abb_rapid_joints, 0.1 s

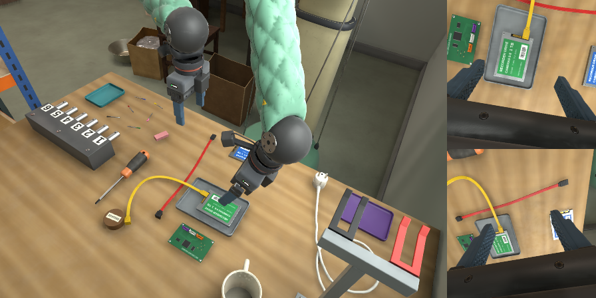R joints 69 18 -83 85 69 -89 146, 807 69 195, 0 -1 -100, -98 -18 1, 80. L joints 97 -20 139 82 94 64 36, 866 268 120, 8 -41 -91, -98 -18 0, 100. Torso joints 875. Camera 1208 486 660, -55 -42 -72, -64 77 4
T_ROB_R: MoveAbsJ [68.8,17.7,-83.0,85.1,69.3,-88.9,146.0], vmax, fine, tool0;
T_ROB_R: g_MoveTo 79.6;
T_ROB_L: MoveAbsJ [97.0,-19.6,138.8,82.3,93.5,63.8,35.6], vmax, fine, tool0;
T_ROB_L: g_MoveTo 100.1;
Set_torso [874.6];

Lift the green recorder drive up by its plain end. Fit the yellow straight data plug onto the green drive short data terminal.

Stop;
